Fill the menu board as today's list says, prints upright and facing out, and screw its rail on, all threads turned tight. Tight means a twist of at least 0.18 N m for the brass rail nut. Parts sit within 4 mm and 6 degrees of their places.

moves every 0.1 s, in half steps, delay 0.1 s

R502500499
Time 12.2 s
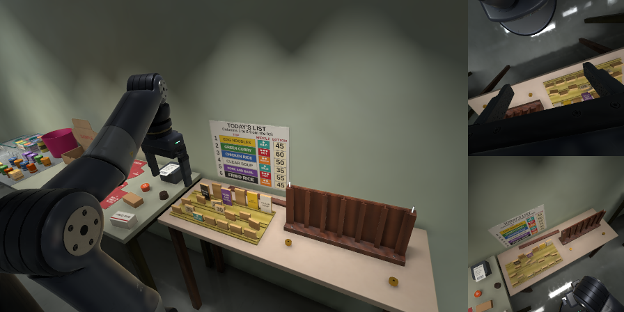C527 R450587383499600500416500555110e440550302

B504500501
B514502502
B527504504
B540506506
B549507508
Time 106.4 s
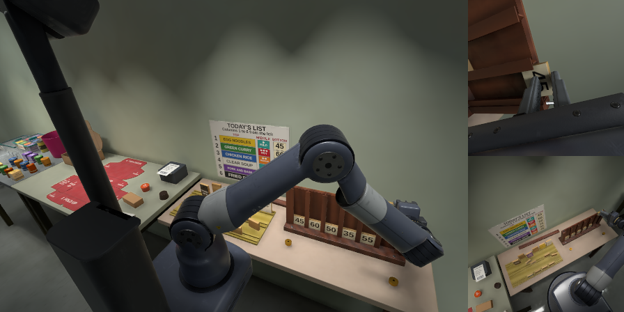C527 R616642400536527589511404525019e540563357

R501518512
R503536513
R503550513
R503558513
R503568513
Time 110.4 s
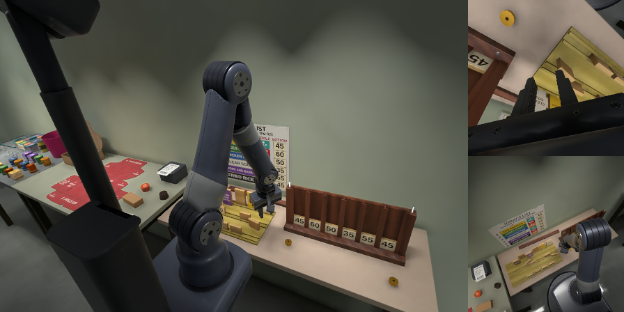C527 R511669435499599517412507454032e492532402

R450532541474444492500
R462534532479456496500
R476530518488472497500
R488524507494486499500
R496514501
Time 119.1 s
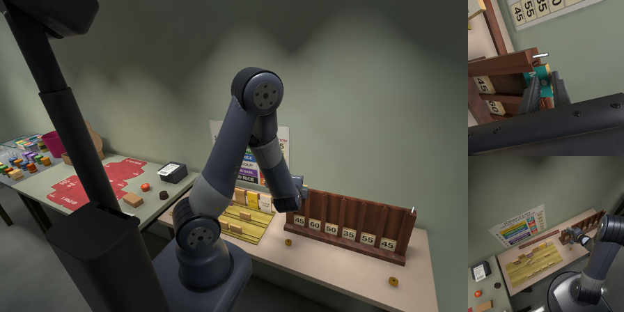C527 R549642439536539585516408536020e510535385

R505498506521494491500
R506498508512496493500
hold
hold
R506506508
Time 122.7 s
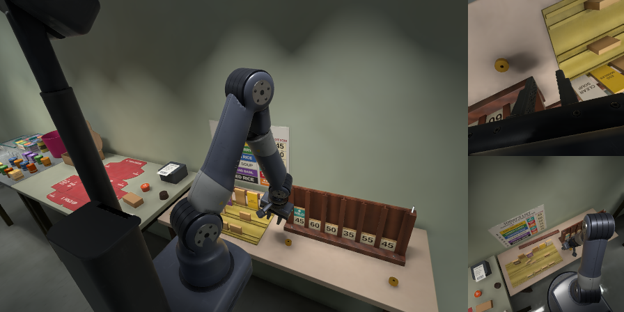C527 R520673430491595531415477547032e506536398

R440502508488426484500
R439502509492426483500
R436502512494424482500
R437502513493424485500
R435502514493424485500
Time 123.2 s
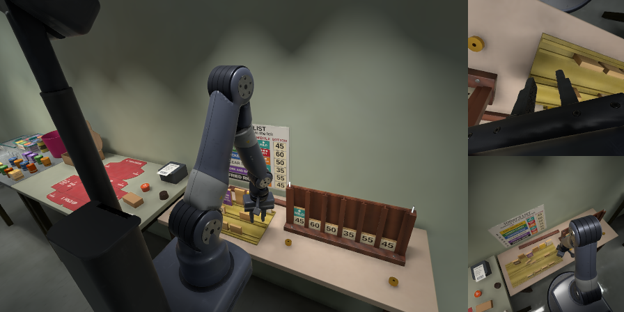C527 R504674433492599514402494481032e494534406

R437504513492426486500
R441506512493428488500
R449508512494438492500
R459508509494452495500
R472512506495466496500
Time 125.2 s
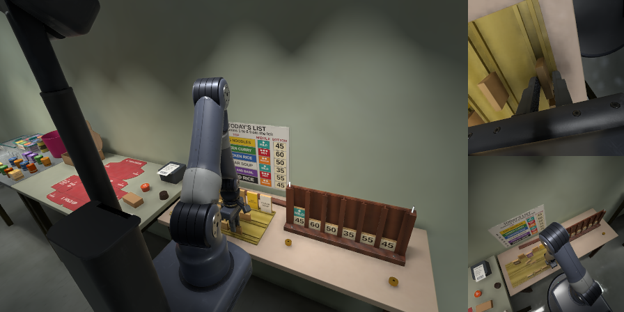C527 R483687437500600500449500414022e480544428

R502500499501500502478
R502500499
hold
hold
hold
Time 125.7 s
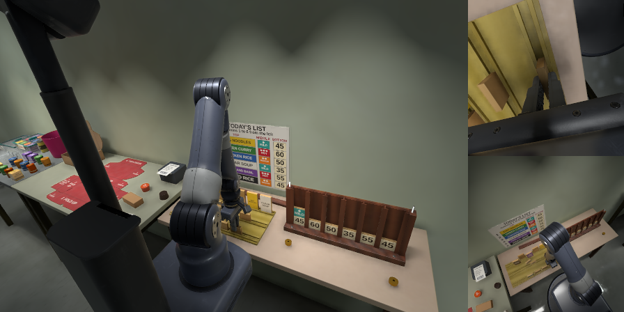C527 R483688437500600500449500414010e481544428

hold
R500482500
R502464499500502500500
R509440495500512500500
R520424490500524500500
R537424482500546500500
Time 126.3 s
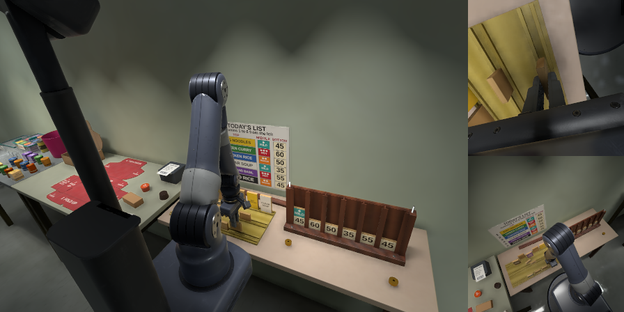C527 R484680437500600500446500416010e479538421

R553432477500566500500
R559440475499572498500
R562444475499576498500
R562446475500576500500
R563448477500576500500
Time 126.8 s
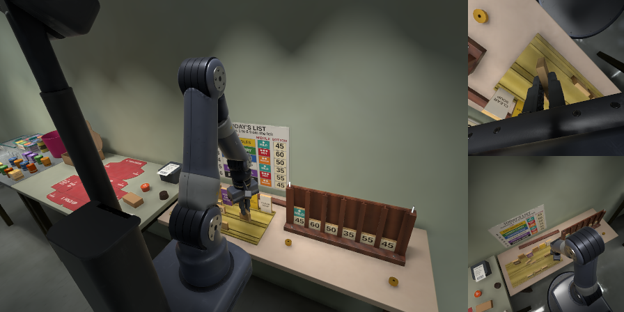C527 R497662432500600500409500459010e480527399

R563450480500576500500
R561452481499576498500
R561456484499574498500
R563456484500576500500
R563460487500576500500
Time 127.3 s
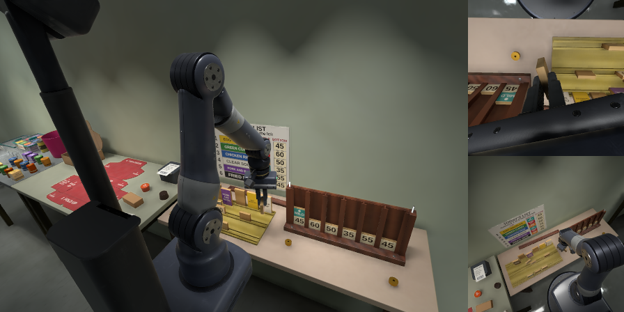C527 R514649427500600500404500529010e479524386

R563462490500574500500
R565466493500574500500
R565468496500576500500
R567472499499576498500
R567476502499574498500
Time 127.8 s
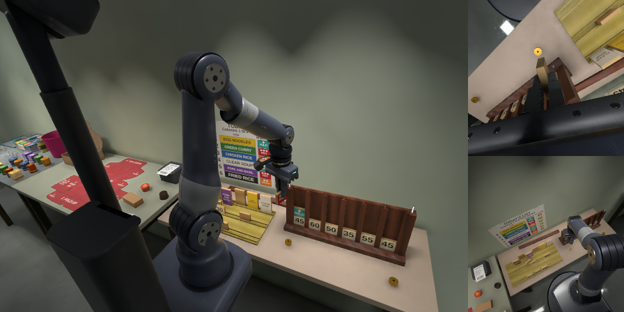C527 R531639425500600500447500585010e482524384

R569480505500576500500
R569484508502576499500
R568490513502574499500
R569494518502574499500
R561500516500562500500
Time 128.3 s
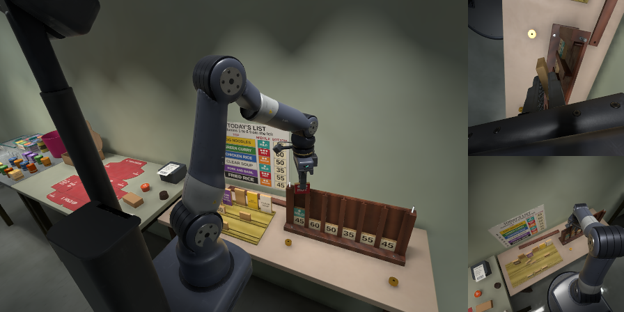C527 R550634427500600500515500599010e492527388

R552502518499550498500
R538502514499530498500
R526502510
R512502503502500499500
R503500500
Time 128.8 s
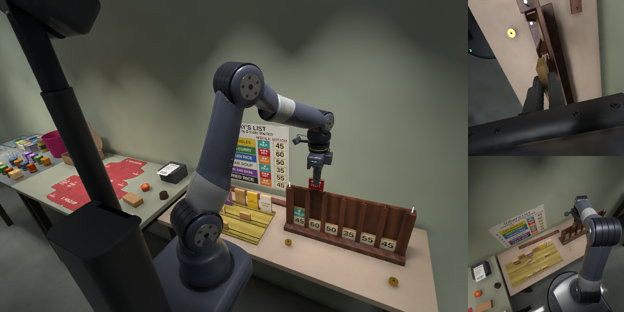C527 R562634431500600499550501587010e501532392

hold
hold
hold
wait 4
R500514500500500500507
R500528500
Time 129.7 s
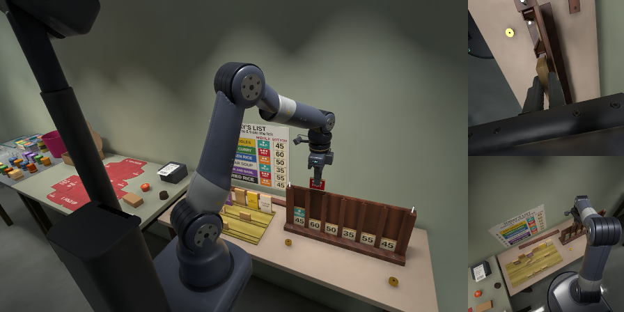C527 R563634431500600500549500587010e501532392

R500534500
R500532500
R501528502
R501520504503500498500
R502510506512500493500
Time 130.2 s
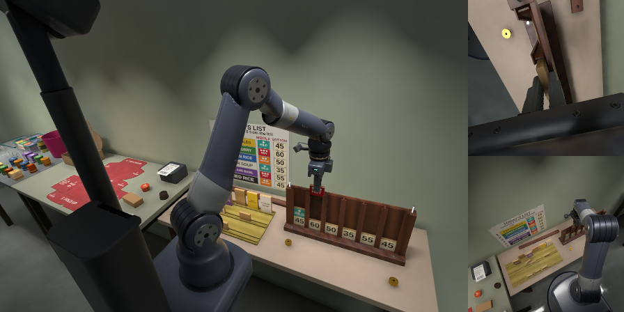C527 R563643431500600499550501587010e505534395

R505502509523500487500
R507496512531500484500
R508494517537498479500
R509492518540498477507
R507492520540500477510
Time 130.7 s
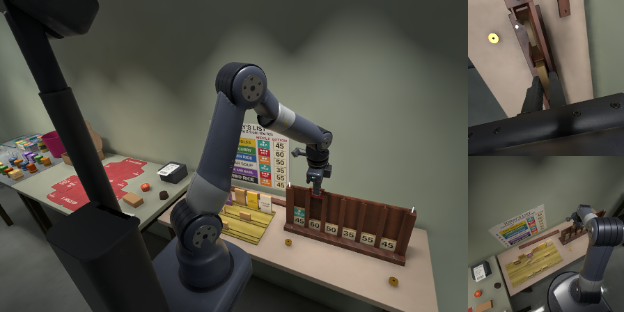C527 R563644431510598517549480585013e501532390

R506492518543500477506
R500496507540498480500
R500496510535498480500
R500496510532500483500
R499496508533496484500
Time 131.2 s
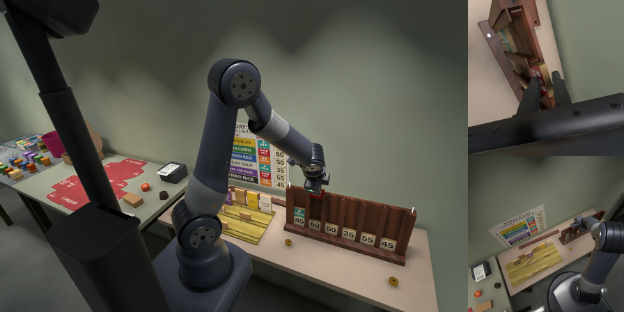C527 R564643432527584547541446573021e498529384

R497496510535492483500
R497496510537492482500
R497498510537490482500
R499498508535490483500
R502496509536490485500
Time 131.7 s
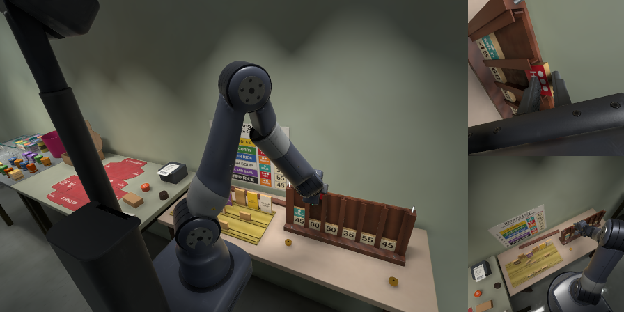C527 R563643431536562570528421555020e505531380

R503496508536490485500
R505496506537490482500
R505498506532492486500
R503498508524494489500
R503498508515496493500
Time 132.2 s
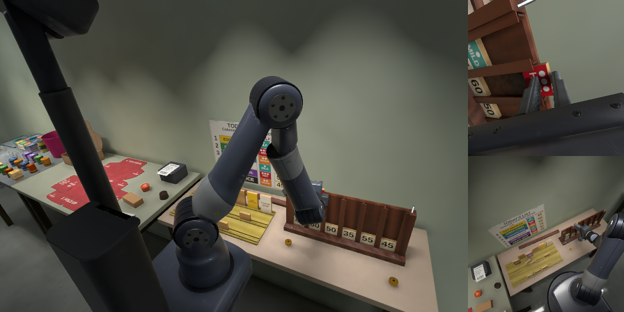C527 R563642431536533587513406530020e521541377

R505498509
hold
hold
R505506509
R505516509
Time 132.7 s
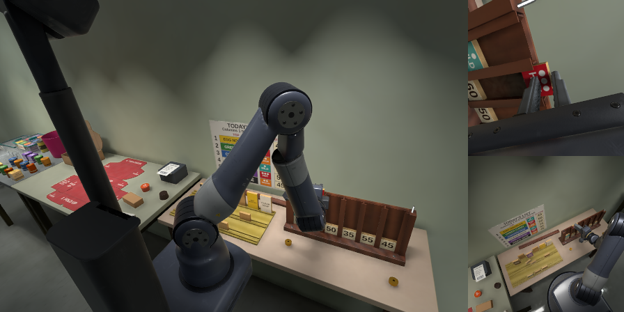C527 R563642431536527589511404525020e524544376

R506532511
R506542511
R506552511
R504560512
R504564512
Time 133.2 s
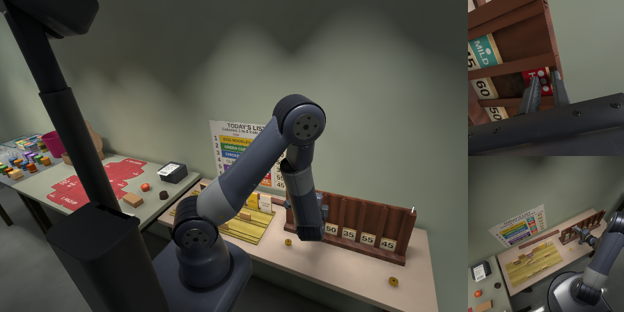C527 R563652430536527589510404524019e532551377

R506564511
R506558511
R505550514
R505538514
R507526512
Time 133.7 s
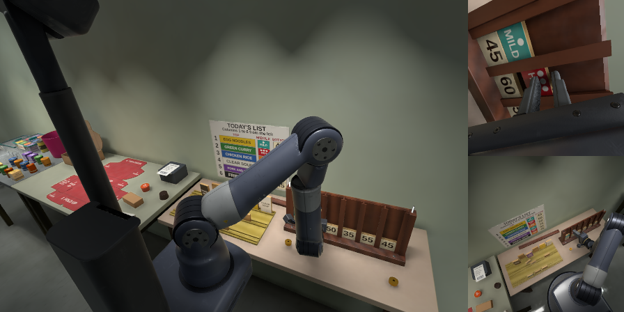C527 R563667430536527589510404524019e542566378

R507514512
hold
hold
hold
R496496498
R485494484499498498513
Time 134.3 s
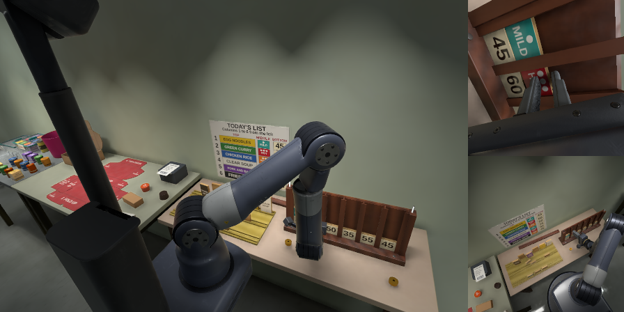C527 R563670430536527589510404525020e544569378

R457494477484490492500
R434496480465482484500
R424502496453474481500
R424508513446468479500
R425510520446460479500
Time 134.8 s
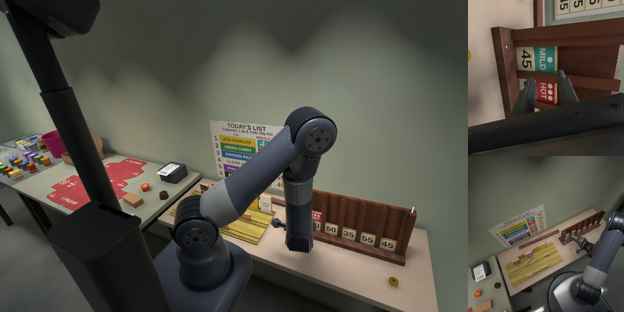C527 R548670427527547584494414551032e538559377

R427510520450456478500
R430510521453452478500
R430508521456450479500
R432506520459446479500
R433506521463442481500
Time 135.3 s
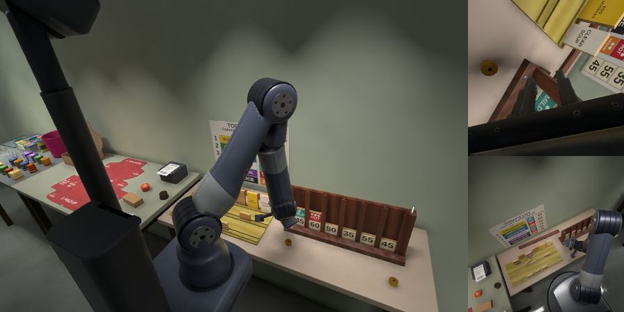C527 R529672433507578562450449570032e519543392

R439504522468440482500
R441504522471436482500
R444504523473434481500
R448504525477432480500
R451502525480430480500
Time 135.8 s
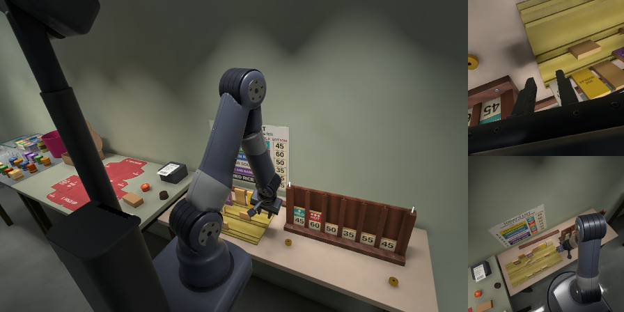C527 R513673439494593537410479538032e503537403

R457502526483430481500
R464502525485428481500
R468502524487428480500
R470502526487424480500
R471502528487426483500
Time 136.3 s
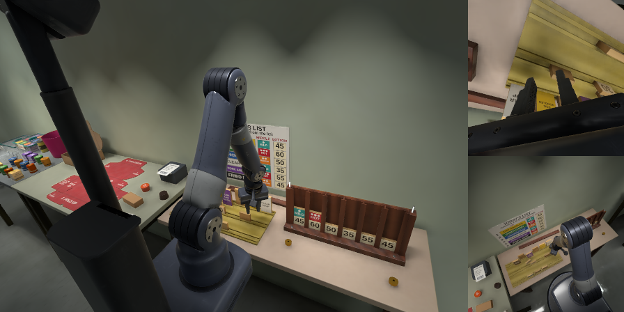C527 R502674447494598518404498474032e492536412

R471504528486426485500
R474506525487432487500
R477508523487438490500
R482510516490452493500
R487512513492466496500
